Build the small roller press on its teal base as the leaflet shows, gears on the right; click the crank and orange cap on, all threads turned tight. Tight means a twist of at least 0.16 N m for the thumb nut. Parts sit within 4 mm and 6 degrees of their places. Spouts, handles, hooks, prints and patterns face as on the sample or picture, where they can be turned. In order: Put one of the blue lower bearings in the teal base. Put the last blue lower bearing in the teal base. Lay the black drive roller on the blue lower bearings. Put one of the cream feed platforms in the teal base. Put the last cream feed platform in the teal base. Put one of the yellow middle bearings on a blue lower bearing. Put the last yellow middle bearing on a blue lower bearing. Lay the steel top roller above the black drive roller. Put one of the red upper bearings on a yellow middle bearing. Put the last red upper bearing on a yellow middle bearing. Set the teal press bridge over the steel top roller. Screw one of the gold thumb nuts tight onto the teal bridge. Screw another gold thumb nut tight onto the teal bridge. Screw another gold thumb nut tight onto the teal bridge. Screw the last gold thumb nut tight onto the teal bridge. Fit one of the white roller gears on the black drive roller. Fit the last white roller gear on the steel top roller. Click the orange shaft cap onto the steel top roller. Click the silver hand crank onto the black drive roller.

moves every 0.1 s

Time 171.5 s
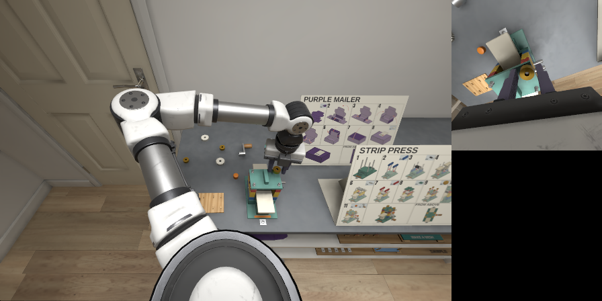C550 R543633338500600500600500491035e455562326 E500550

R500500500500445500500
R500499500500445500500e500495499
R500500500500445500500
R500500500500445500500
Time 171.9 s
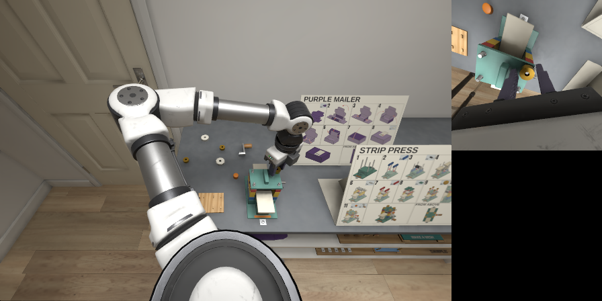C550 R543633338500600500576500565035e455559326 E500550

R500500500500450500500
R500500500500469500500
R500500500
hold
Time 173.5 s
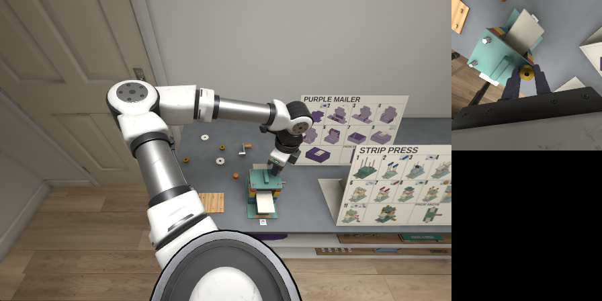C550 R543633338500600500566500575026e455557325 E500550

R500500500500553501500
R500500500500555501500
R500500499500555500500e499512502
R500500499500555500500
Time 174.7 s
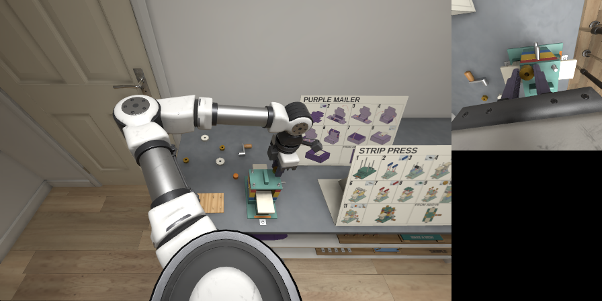C550 R543633338500600500511500401026e454566326 E500550

R499500500501555500500
R499500500500555501500
R499500500500555501500e501506501
R499500500500555500500
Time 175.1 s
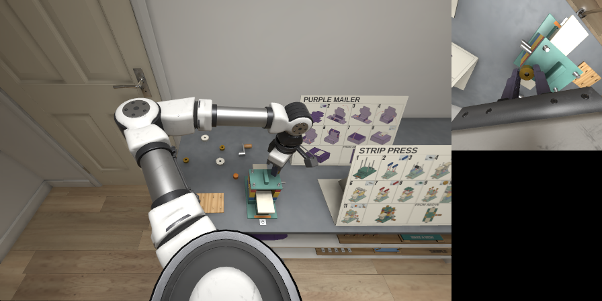C550 R543633338501600500436501423026e454568327 E500550

R499500500500555500500
R500500500501555500500
R500500500501555500500
R500500500500556500500
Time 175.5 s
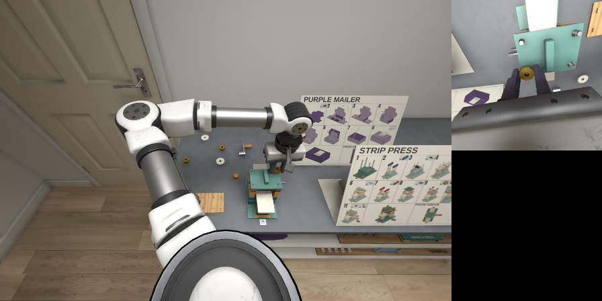C550 R543633338501600500400501503026e454570327 E500550

R500500500500556500500
R500500500501555500500
R500500500501555500500
R500500500500550500510
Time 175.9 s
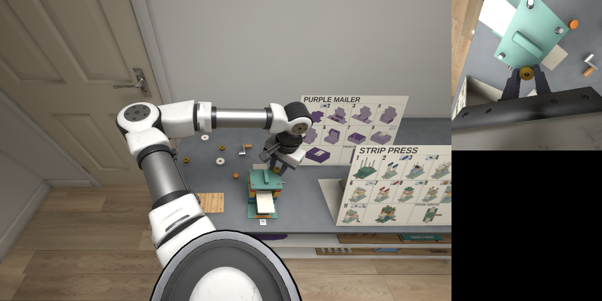C550 R543633338501600500426500567026e453571327 E500550

R500500500500531500509
hold
hold
hold
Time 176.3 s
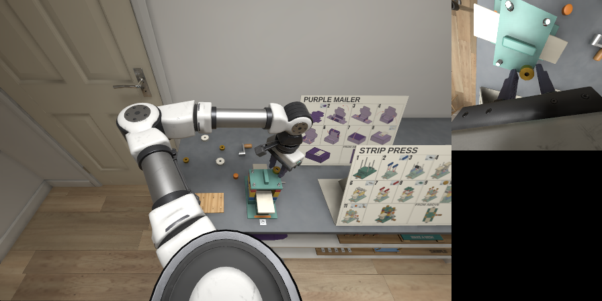C550 R543633338501600500447500585035e454571327 E500550

hold
R500500500500495500500
R500500500500476500500e500501500
R500500500500456500500
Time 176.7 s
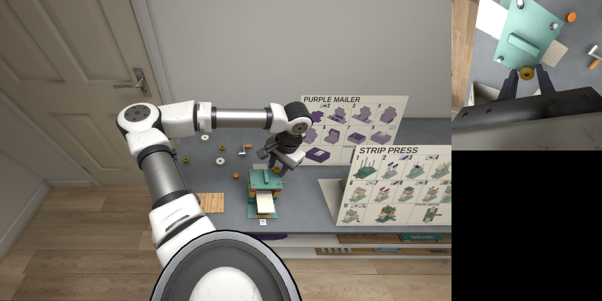C550 R543633338501600500429500570035e453571327 E500550

R500500500500446500500
R500500500500445500500
R500500500500445500500e499500500
R500500500499445500500
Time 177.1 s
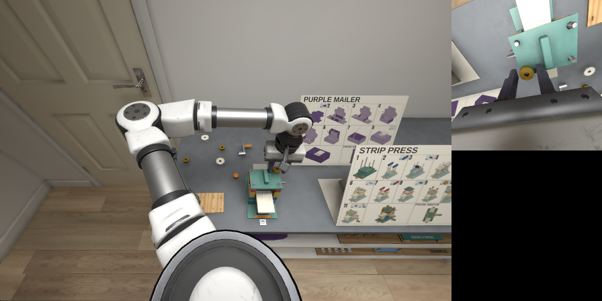C550 R543633338500600501400501497035e454570327 E500550

R500500500499445500500
R500500500500445500500
R500500500500445500500
R500500500500445500500
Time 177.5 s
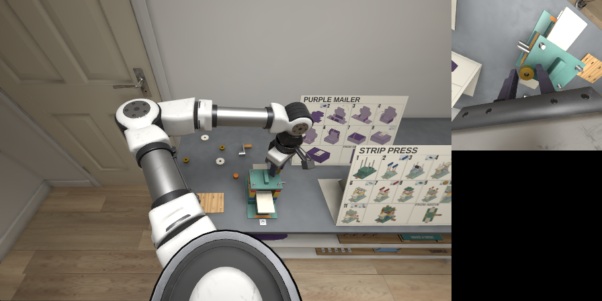C550 R543633338500600500433500426035e454569327 E500550

R500500500500445500500
R500500500500445500500
R500500500500445499500e499499499
R500500500500445499500
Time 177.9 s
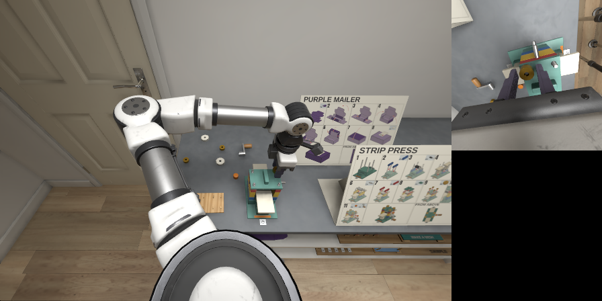C550 R543633338500600501507501400035e454566327 E500550

R499500500500445500500
R500500500500445500500
R500500500500445500500
R500500500500445500500e500497500
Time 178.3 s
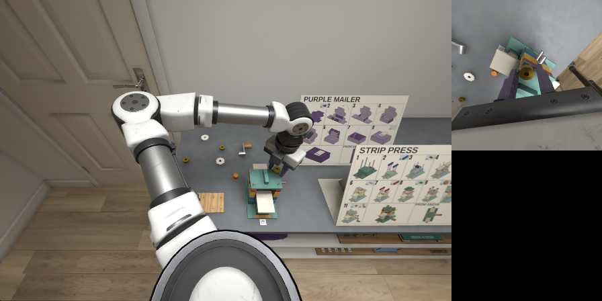C550 R543633338500600501577501436035e454564326 E500550

R500500500500445500500
R500500500500445500500
R500500500500445500500
R500500500500445500500
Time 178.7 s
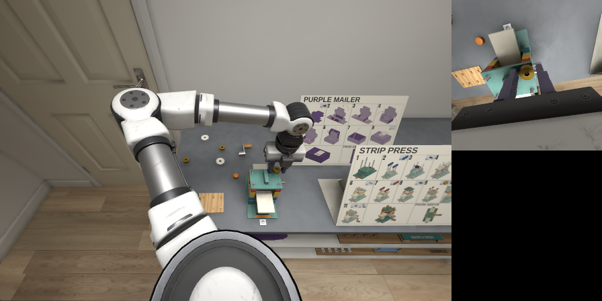C550 R543633338500600501599500511035e455562326 E500550

R500500500500445499500
R500500500500445499500
R500500500499444500500e500494499
R500500500499450500500
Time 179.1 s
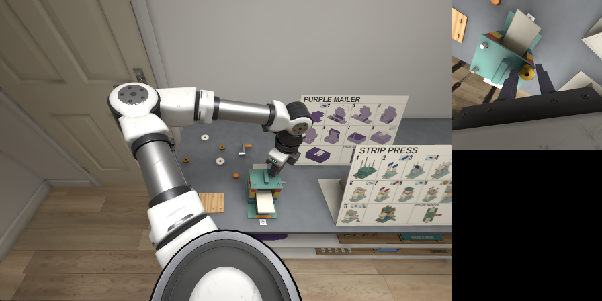C550 R543633338500600500569500573035e455559326 E500550

R500500500500470500500
R500500500500489500500
hold
R500500500
R500500500500500500486
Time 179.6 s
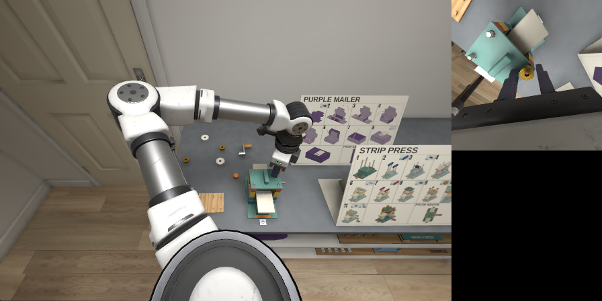C550 R543633338500600500546500589035e455558326 E500550

hold
hold
hold
hold
hold
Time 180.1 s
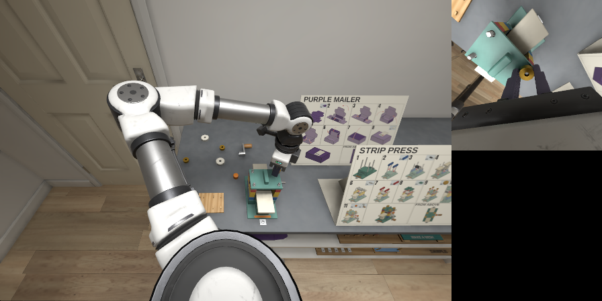C550 R543633338500600500546500589026e455558326 E500550

R500500500500506500500
R500500500500525500493
R500500500500544500504
R500500500500553500500
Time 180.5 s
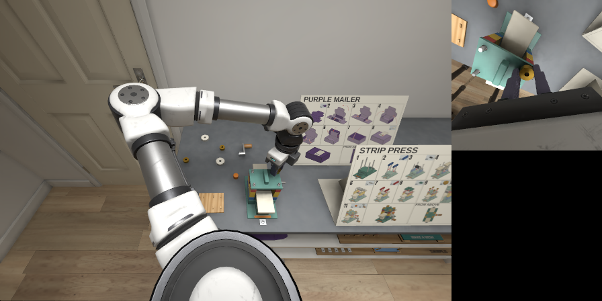C550 R543633338500600500579500561026e455559326 E500550

R500500500501555500500e498510501
R500500500501555500500
R500500500500555500500
R500500500500555500500
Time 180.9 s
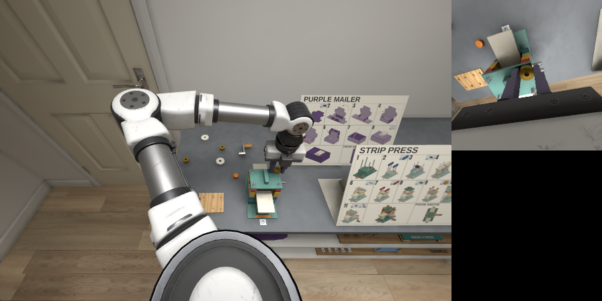C550 R543633338500600500599500485026e455562326 E500550

R500500500500555499500
R500500500500555500500
R500500499500555500500
R500500499500555500500
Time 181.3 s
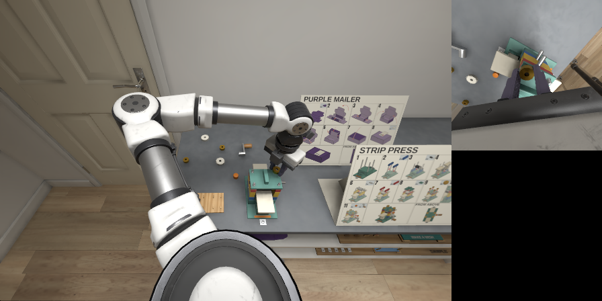C550 R543633338500600500558500418026e454565326 E500550

R500500500500555500500
R499500500500556500500
R499500500500556500500
R500500500500555500500
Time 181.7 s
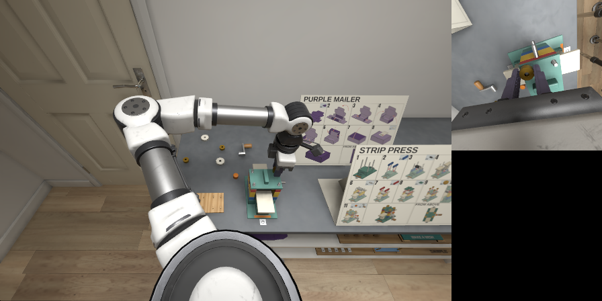C550 R543633338500600500481500402026e454567326 E500550

R500500500500555500500e500508501
R500500500500555500500
R499500500500555500500
R499500500500555500500
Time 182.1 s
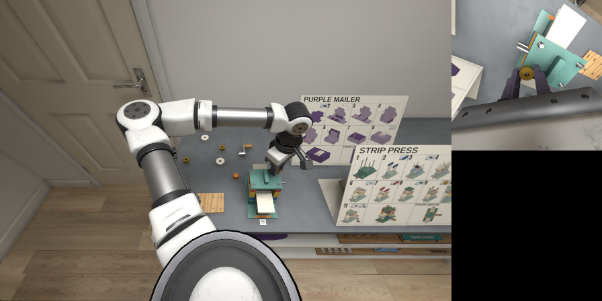C550 R543633338500600500416500446026e454569327 E500550

R500500500500555500500
R500500500500555500500
R500500500500555500500
R500500500500556500500
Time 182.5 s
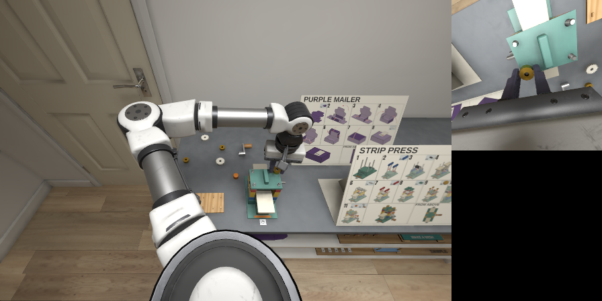C550 R543633338500600500402500522026e454570327 E500550

R500500500500498500500
hold
hold
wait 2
R500500500500499500510
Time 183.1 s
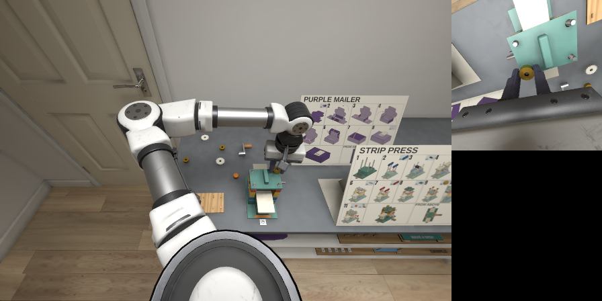C550 R543633338500600500401500511026e454570327 E500550

hold
hold
hold
hold
hold
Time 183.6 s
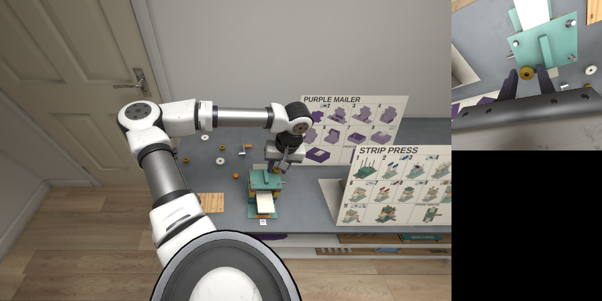C550 R543633338500600500401500510036e454570327 E500550

R500488500
R499478500500499500514
R494479502500491500500
R488487505500481500500
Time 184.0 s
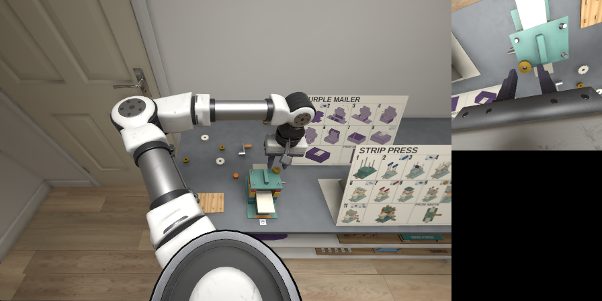C550 R542626338500600500400500501045e453567326 E500550

R481494509500469500500
R475500510500460500500
R471502511500455500500
R470502512500454500500e479499483
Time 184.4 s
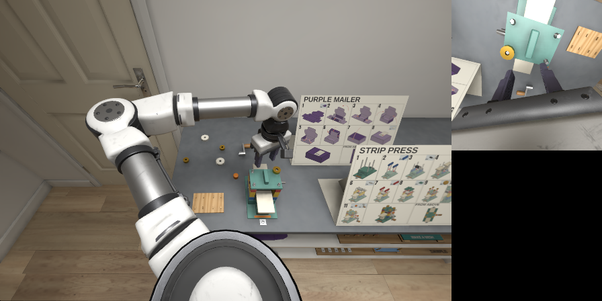C550 R531626343500600500416500446050e445564320 E500550

R470502512500454500500
R470503512500454500500
R470503512500453501500
R471502512500454501500
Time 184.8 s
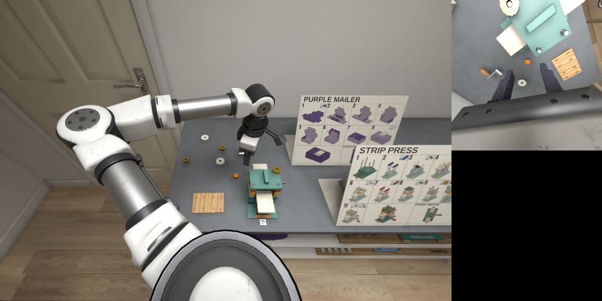C550 R518627348500600500469500405050e437563313 E500550

R473502511500457500500
R476502510500462500500
R478502510500465500500
R479502509500466500500
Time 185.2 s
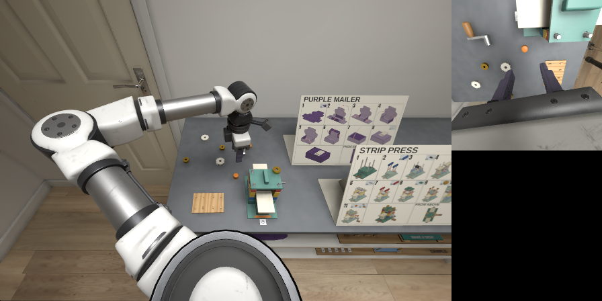C550 R508628352500600500525500403050e432561307 E500550

R476504509500462501500
R473506511500457501500e490501488
R472507512501454500500
R472508511501454500500
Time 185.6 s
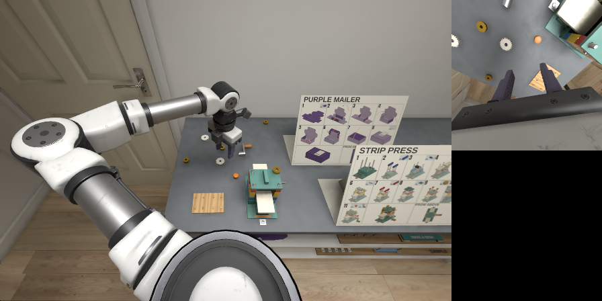C550 R497630357500600500577500436050e428561302 E500550

R473508511500456500500
R476508510500459500500
R478509509500463500500
R480509508500466501500
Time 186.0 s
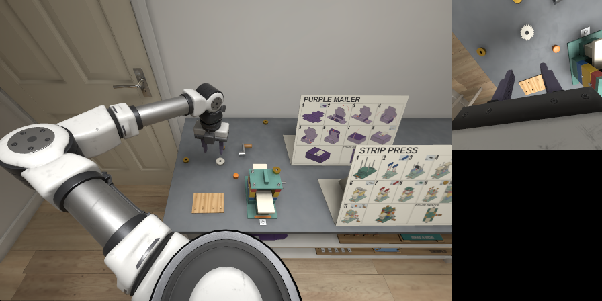C550 R487634361500600500599500490050e425561298 E500550

R478510509500463501500
R475511510500458500500
R473511511501455500500
R473512511500454500500
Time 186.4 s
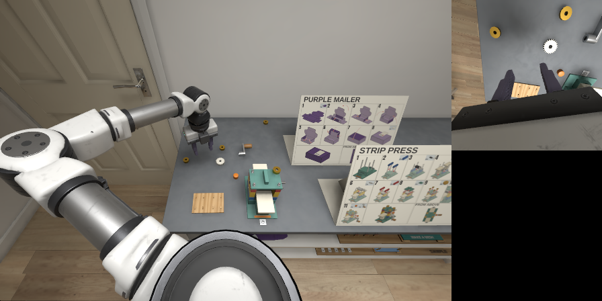C550 R476639365500600500587500549050e423561295 E500550

R473512511500454500500e496505495
R472512511500453500500e497507497
R473512511500453500500e497506497
R473512511500454501500e498505498
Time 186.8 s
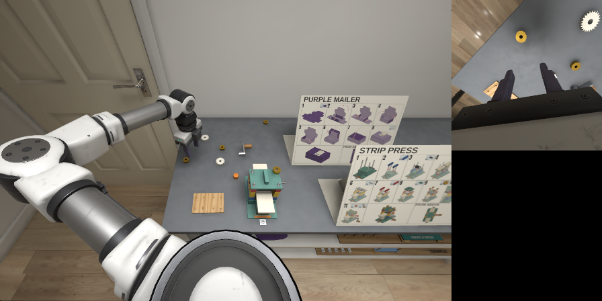C550 R465644370501600499536501593050e422563294 E500550

R474511511501456501500
R476511510501460500500
R481508507500469500500
R487506505500478500500
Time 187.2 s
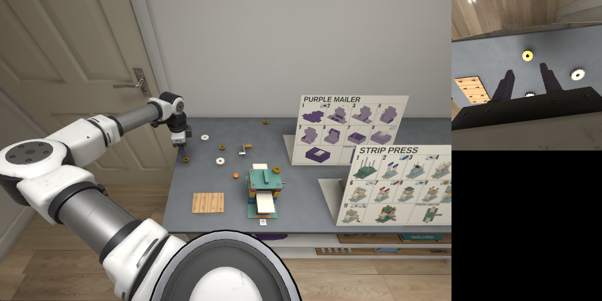C550 R456648373500600500484500599050e422565293 E500550

R494503503500488500500
hold
hold
hold
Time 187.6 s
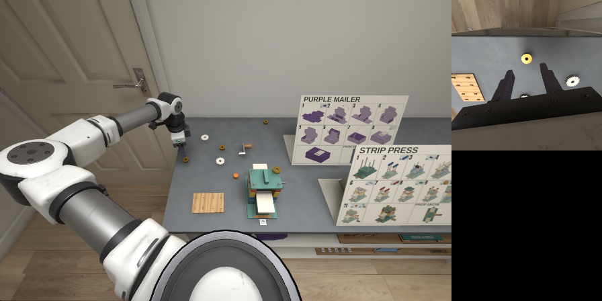C550 R455648374500600500477500597050e422565294 E500550

R500508499
R500517499500501501500
R500524500
R500525500
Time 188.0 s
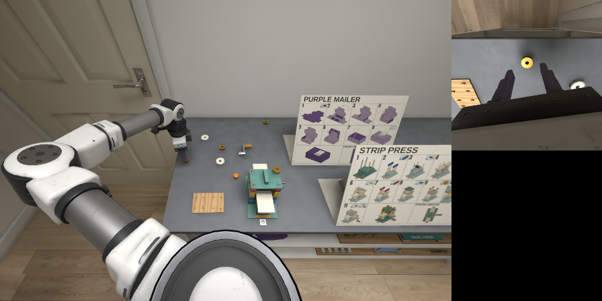C550 R455656374500600500478500598050e422568295 E500550

R500524500
R500523500
R500521500
R500518500
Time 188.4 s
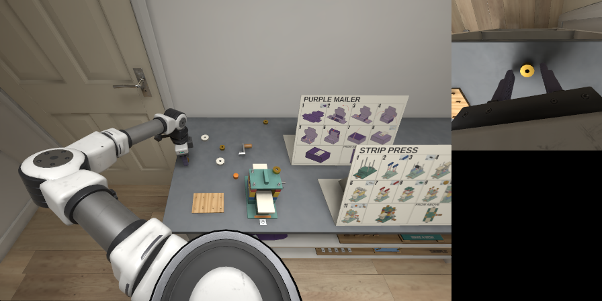C550 R455665374500600500478500598050e422574296 E500550

R500510500
hold
hold
R500500500500500500460
R500500500500500500460
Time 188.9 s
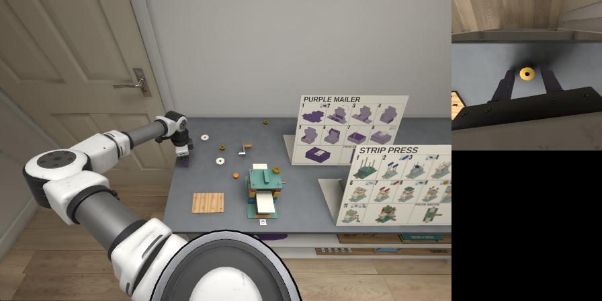C550 R455667374500600500478500598050e422575296 E500550

R500500500500500500460
R500500500500500500460
R500500500500500500469
hold
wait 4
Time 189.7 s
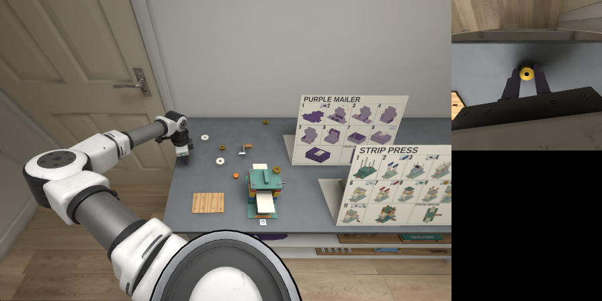C550 R455667374500600500478500598026e422575296 E500550

R500489500
R501478500
R504467498500501500500
R508462495500503500500
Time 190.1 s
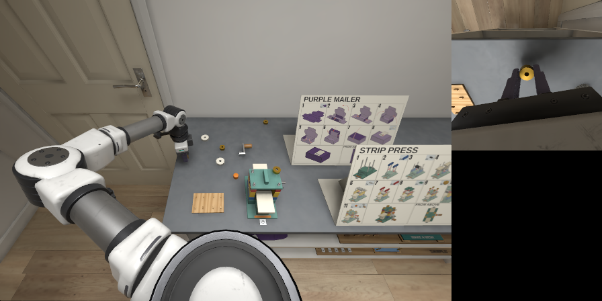C550 R456659373499600500479500598026e422570295 E500550

R519461490500506500500
R530464485500510500500
R537468480499512500500
R540470479499513500500
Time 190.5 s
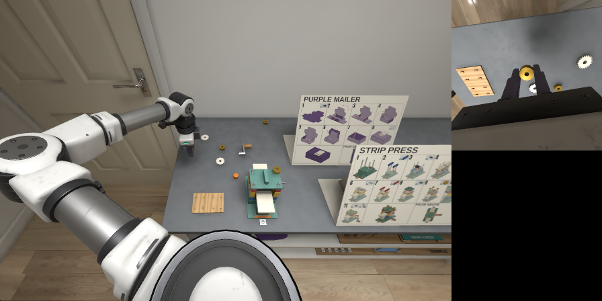C550 R465645369499600501489499599026e422560293 E500550

R542471478500514499500e503485499
R543473477500514499500e505487502
R544476476499514500500e507488506
R546479476499514500500e510488510
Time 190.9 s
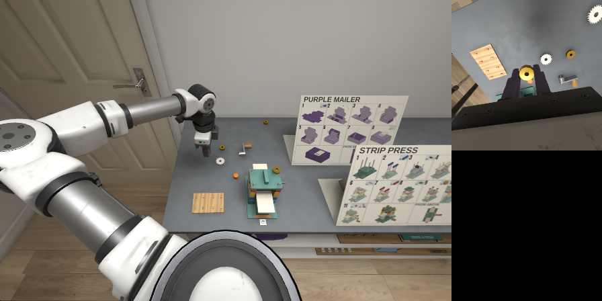C550 R485632358499600500512500599026e424554294 E500550

R547484476500514500500
R548488475500514499500
R549492474499514499500
R549496474499514500500
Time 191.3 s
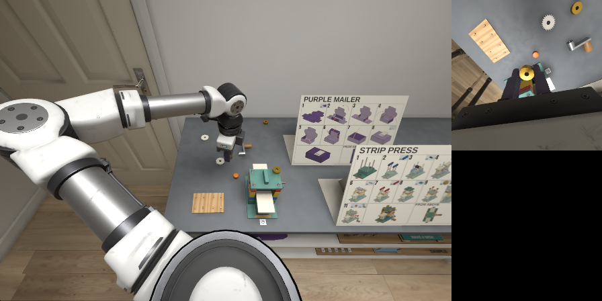C550 R505626347500600500532500595026e430550300 E500550

R547499475500513500500
R543500477500512500500
R534500482500509499500
R525500487500507499500
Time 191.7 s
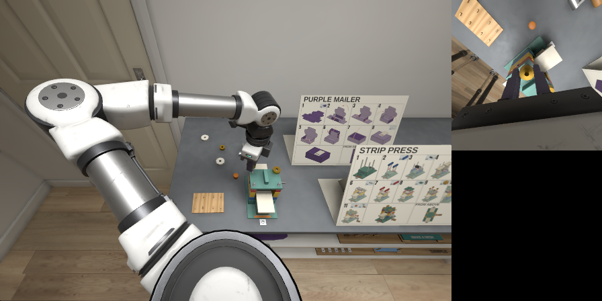C550 R523626338499600501548500588026e439548310 E500550

R513500493
hold
hold
hold
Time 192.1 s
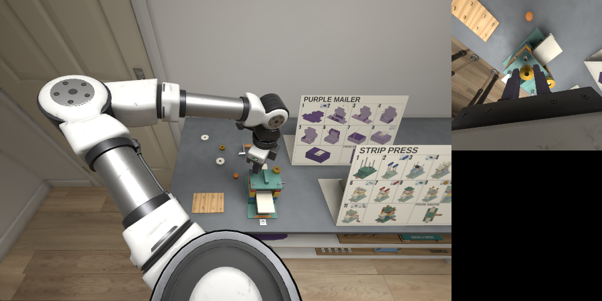C550 R526626336500600501551500586026e441548312 E500550

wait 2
R499501501
R497502502
R496503503
R495504502
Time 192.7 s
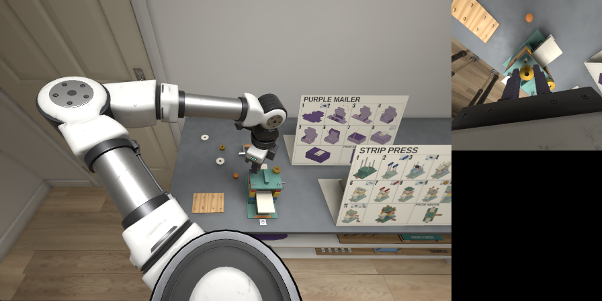C550 R525627337500600501551500586026e441548311 E500550

R495504502
R496504502
R496503503499500500500
R497504502
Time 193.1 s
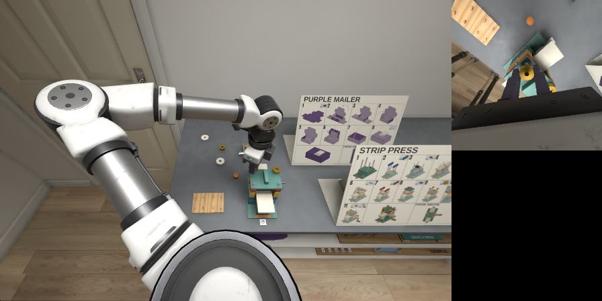C550 R523628338500600500551500586026e439549311 E500550

R498505501
R500506500
R500506500
R500506500
